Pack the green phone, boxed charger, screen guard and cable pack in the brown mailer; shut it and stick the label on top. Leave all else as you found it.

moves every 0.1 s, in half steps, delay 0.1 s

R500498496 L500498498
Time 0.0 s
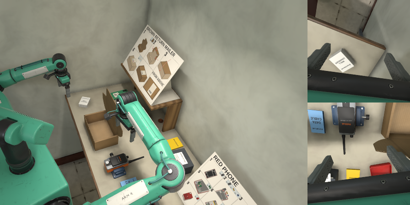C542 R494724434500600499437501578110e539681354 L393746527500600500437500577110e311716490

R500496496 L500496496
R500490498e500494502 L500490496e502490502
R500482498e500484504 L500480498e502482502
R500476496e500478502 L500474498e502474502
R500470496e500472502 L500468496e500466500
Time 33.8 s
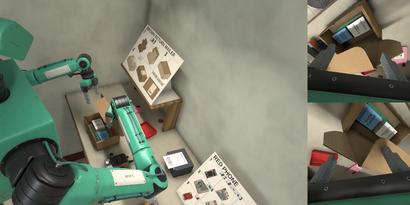C542 R481732458489593535404482520094e523694354 L448721496521594475534517593093e353696488

L563516531
L545554514
L520562504
L502550498
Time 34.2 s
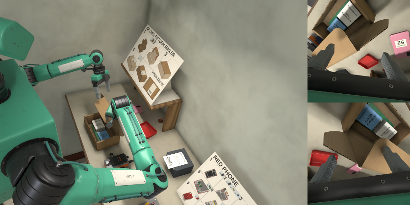C542 R482732458489593535404481520095e523694354 L460727503521593471540518590096e362697489

L498526494
L500508494502500500500
hold
hold
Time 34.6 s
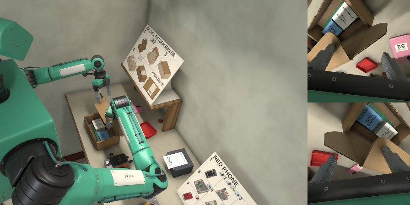C542 R481732458490593534404482521094e523694354 L459731503521593472541518590096e362698488

hold
hold
R500500496
hold
hold
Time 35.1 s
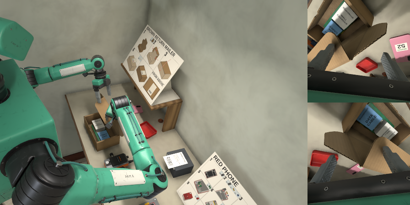C542 R482732458490593534404482521094e523694354 L460731503521593471541518590096e362698488

hold
R501500492494514502494 L490506495504474506493
R501500488488528503484 L479508492507450511483
R495502486486538503500e487504515 L475508490505448512500
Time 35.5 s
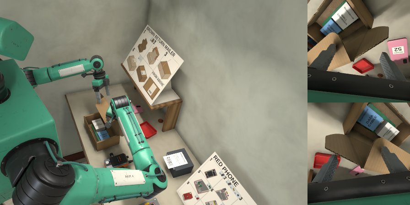C542 R482732456492595531407482532078e522695355 L458732502522595477523518596079e359699487

R487502487488542505485e483508515 L477508492503452512484
R481504491489544507500e477514518 L485508487503454514500
R482504495489542509483 L489506483501456516483
R480502500491532507500 L492504479501464514500
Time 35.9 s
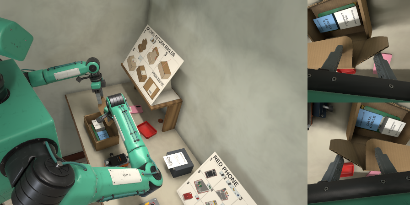C542 R479733455496597523423482562047e518697359 L454733500519597485487518598047e356701484

R478500504492522503485 L494502474501478510485
R476500504496504498500 L494502470504494504500
R472500502498488494500 L488502471508510499500
R467506493501482492500 L478508472508516495500
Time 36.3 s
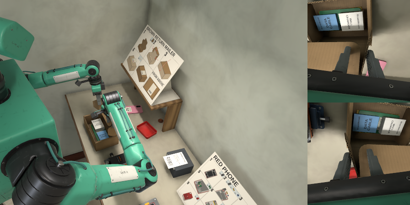C542 R474734456498598519426486566033e514698363 L452734495516598490481513597033e354702483

R461514485503482492500 L470518470506518494500
R462524481501484490500 L466526473508516493500
R465530483501486488500 L468532476509514493500
R469534484499486486500 L472536478512512495500
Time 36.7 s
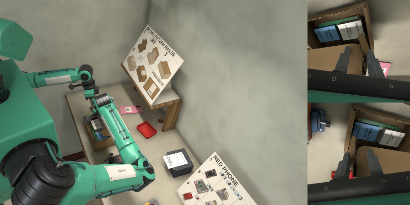C542 R466739452505598519418493557033e512699364 L445739491520598494493507600033e343701481

R473538486497488486503 L476540480514510495503
R477540488499490484500 L480542481515510493500
R481542487499490482500 L483542483515510493500
R483542489499490484500 L485544485515508493500
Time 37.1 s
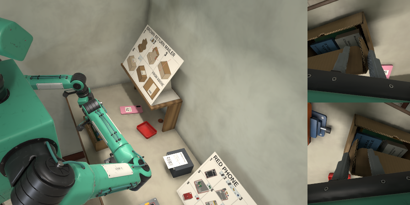C542 R460749449517597518414506550036e508701366 L439749488524597506501493600037e334700477

R485542491501490488500e489504507 L487544487511508493500
R489534493510486501500e507506483 L491534489493512492500
R492522495515484515503 L493524491477516494503
R496516496511488513500 L497516492482512497500
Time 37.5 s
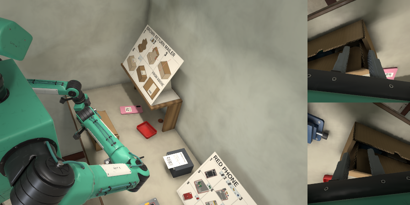C542 R458755448514596524410502544038e509703362 L437755487529596500509498600038e329698475

R498512498 L499512492
R498506498502498502500 L500506496
hold
hold
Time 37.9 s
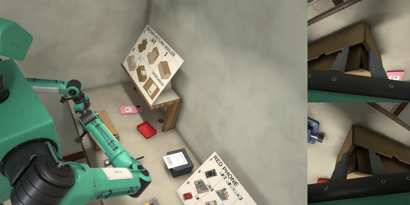C542 R458757448511596527409499541040e509704360 L437756486529596497511500599040e329698475

R500500500
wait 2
R502504500 L486498499500500500500e488496495
R502506500 L472486502
R502508500502500500500 L476452498
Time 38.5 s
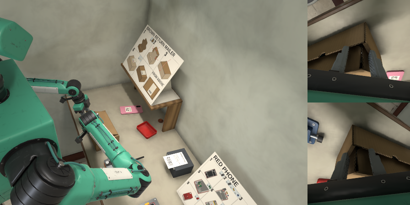C542 R458757448511596527409499541039e509704360 L435756486529596497511500599040e326696475

L489420493
L507416491
L526424496
L548444496
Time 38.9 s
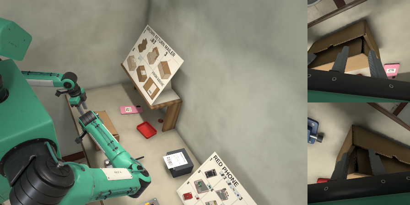C542 R458757448512595527409499541040e509704360 L434740485529596497511500599040e327691480

L566468493502502500500
L564494497
L552516504500500500500
L530536504
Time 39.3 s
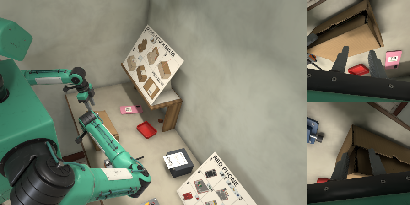C542 R458757448511596527409499541040e509704360 L447735485529596497512499599040e341698482

L508548499
L494550494
R502504496 L487548491
R498492478500498500500 L485546489
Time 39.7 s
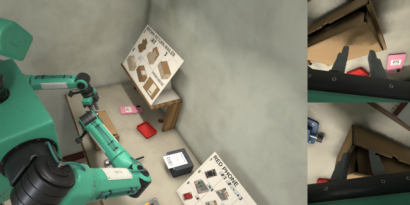C542 R458757448512596527409499541040e509704360 L449746485529596497512500599040e340701478

R495476458502494498500 L487546491
R510458445507480489500 L489540493e493514483
R531454441512466479500 L494530494
R560468453512462475500e571454454 L496522494
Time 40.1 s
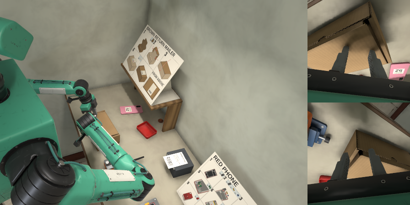C542 R460751439514594532405504531039e518701353 L447755484529595497512500599040e338703475

R586484467510466475500e572446448 L498516496
R600494474508472475500e566448443
R601500478506476477500e558454441
R601504482506478477500e549456440
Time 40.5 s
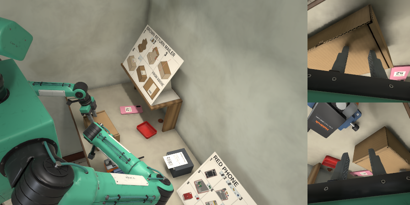C542 R479748432522587544402521508039e532690340 L447757484530595498512499599040e338704475

R601504482506480477500e543458440
R601504478506480475500e537458439
R601502478506480473503e533460439
R600500476508480471500e527464440
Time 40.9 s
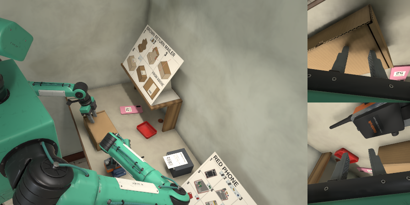C542 R501749428530580552408538493039e541680327 L447757484530595498512499599040e338703475

R598500472508482471500e521468440
R598498472506482469500e515470441
R598498470505484465500e512474443
R594498468507484463500e508480445
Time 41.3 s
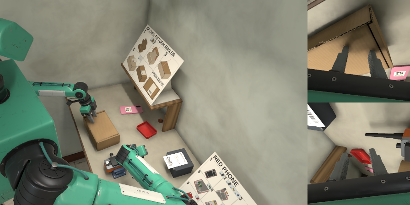C542 R524749422539569561421559483042e545674313 L447757484530595498512499599040e338703475

R586494469507486465500e504484448
R568494473504490472500
R549496480502492478500
R523498490
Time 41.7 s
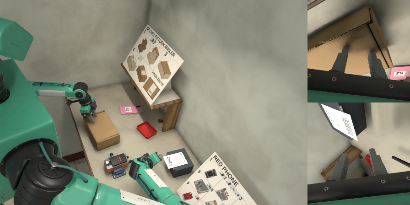C542 R542748416548555568441578478042e545671304 L447757484530595498512498599040e338703475

R508498495
hold
R498498500
hold
hold
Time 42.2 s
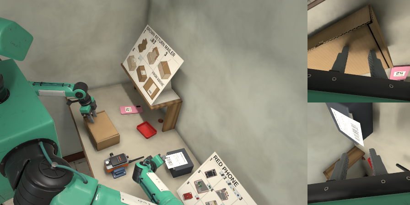C542 R543748415548555568442578478042e545671303 L447757484530595498512498599040e338703475

hold
R498500502
hold
R498498500
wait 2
R510516505505500490500 L500482504498502500500
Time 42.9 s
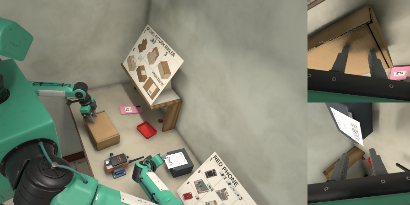C542 R543748415548555568442578478042e545671304 L447757484530595498512498599040e338703475

R523532510509502481500 L505458514500508500500
R533534513508502479500 L515444537500520500500
R539526515507502481500e490528525 L518450555498530500497
R535516511503502488500e496514520 L518466555498530500500
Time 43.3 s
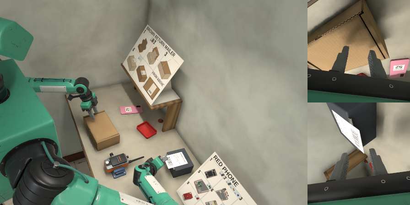C542 R549755418555545570452586483042e542679307 L449749490529596495523499597040e342699481

R527504508502500494500e499504512 L515482543500524498500
R514498501 L508490521500514498500
hold
hold
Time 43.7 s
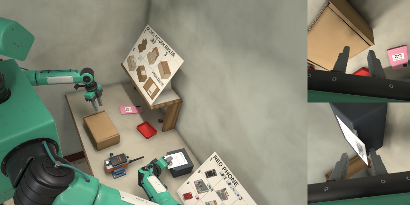C542 R554756420557541571456588484042e542679308 L452745498528595489537500593037e345697485

R498500498500500500460
R500500500500500500460
R500498500500500500472
hold
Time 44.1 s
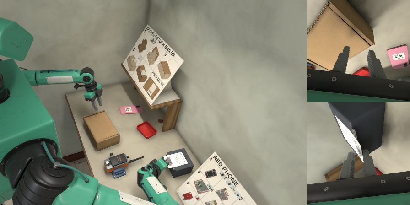C542 R554756420558541571456588484001e542679308 L451745497528595489537499593037e345697484

R500502500
R498492500
R496480500
R492468499
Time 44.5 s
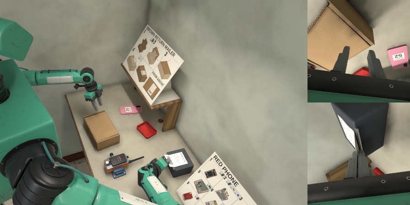C542 R554754420558542570456588484000e543678307 L452745498528595489537500593037e345697485

R482460501
R468446505e510478503
R455438512e511478509
R438446523500498502500e506490524
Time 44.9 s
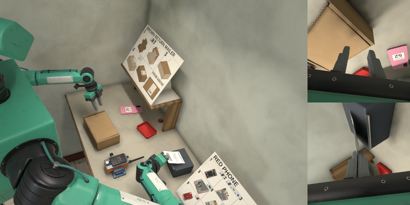C542 R549744421557542571456588484000e545674307 L451745498528595489537499593037e345697484

R420458534500496502500e501504540
R411476541500496502500e494518555
R409488543502496502500e487526563
R407494545502496500500e481532568
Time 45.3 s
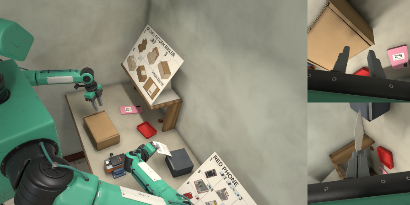C542 R531737429555543572455587483000e544676318 L452745498528595489537500593037e345697485

R407498545500496500500e477534570
R409498545500496500500e475532570
R409498543500494500500e471530570
R407498543500494500500e466530573
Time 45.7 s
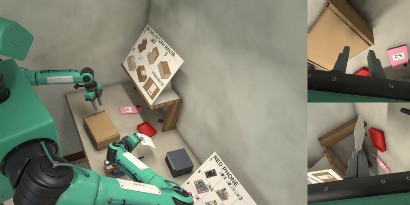C542 R511737439552542574455587482000e538684334 L452745498528595489537500593037e345697484

R409498545500496500500e462530573
R409498545500494500500e456530572
R409500545500494498500e453528570
R409498545500494498500e449524570
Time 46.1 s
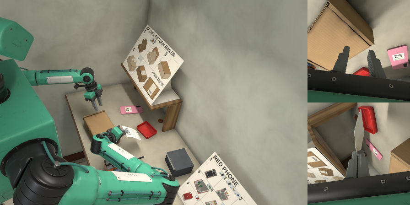C542 R490737450549543576456587479000e528691350 L451745498528595489537500593037e345697485

R409498543500494500500e445522567
R409498541500494500500e443520563
R409498541500494498500e441518561
R411498539502494500500e438516557
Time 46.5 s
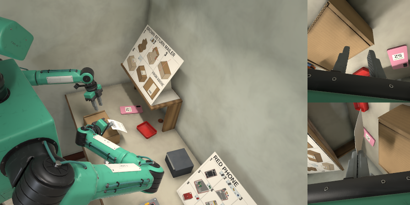C542 R470737460546542578458588477000e515695364 L451745498528595489537500593037e345697484

R415496537502494500500e442512551 L500498498
R432496527500494500500e451510540
R451498518500496500500e466506527
R475498508
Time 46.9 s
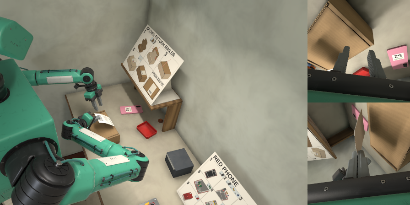C542 R453737468543542580459588476000e504698373 L451745498528595489537500593037e345697485

hold
R500498496500498500500
hold
R500498498
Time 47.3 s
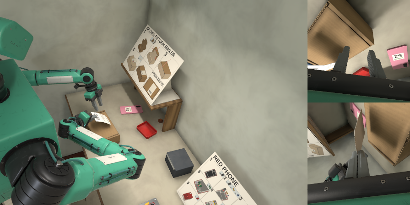C542 R451737469542542580460588476000e504698374 L452745498528595489537500593037e345697485

hold
hold
R502498496
hold
hold
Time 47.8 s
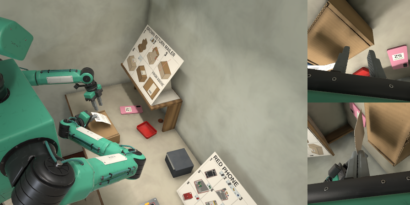C542 R452737469542542580460588476000e504698374 L451745498528595489537500593037e345697485

hold
R498514496 L509500481
R496534496 L519502464
R492550495 L530504447
R489558493 L539506435
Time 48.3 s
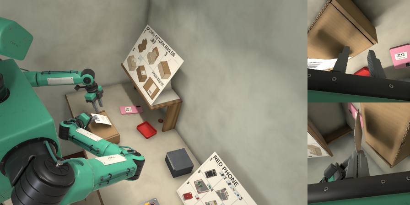C542 R451742469542542580460588476000e501701372 L454746493528595489537500593037e348700483

R491550493e482516497 L540512429
R492540495e486510501 L539518431
R494530496e488508499 L526530452
R496522496 L510540477
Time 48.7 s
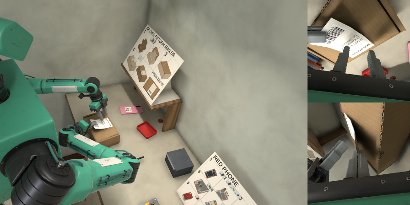C542 R449753468542542581460588476000e497704372 L463750479528595489537500593037e356707479

R498510496 L501538492
R498502496500500500514 L498528498
R500496498 L500512498500500500500
R500494498
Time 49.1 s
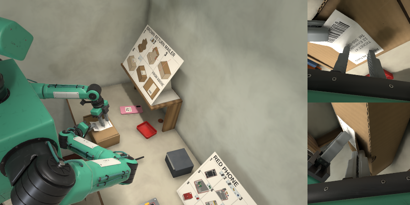C542 R449755468543541581460589476013e497704372 L464756478529595489537499593037e356708477

R500496498
hold
R502498498
R500496496
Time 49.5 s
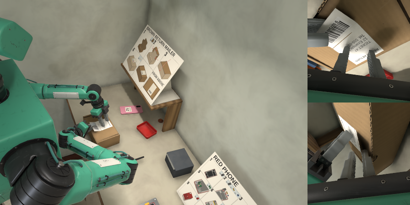C542 R449754468542541581460588476014e497704371 L464756478529595490537499593037e356708477

R495488482
R487480463 L500506496
R485468439 L500494496498500502500
R490458421502500500518e532498473 L498480496
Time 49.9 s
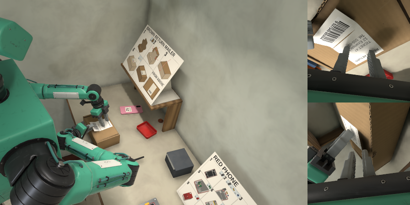C542 R447750460542542580460588475014e500705368 L464756477528595489537500593037e356708477

R503452411 L489470491
R515452415500500500528 L474468482
R521462430 L458480473
R522472450e534488475 L451494468
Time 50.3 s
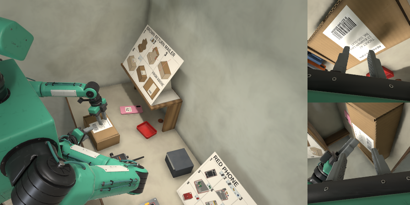C542 R450740442542542581459588475050e509704360 L457751473528595489537500593037e351706478

R514484475 L462512475
L481526487
L494530494
L498526496
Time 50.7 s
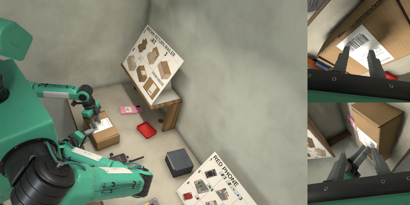C542 R451739440542542581459588475050e512703359 L453756471528595489537500593037e345706476

L500516496
L500504496
L500486498
L500462500498500500505
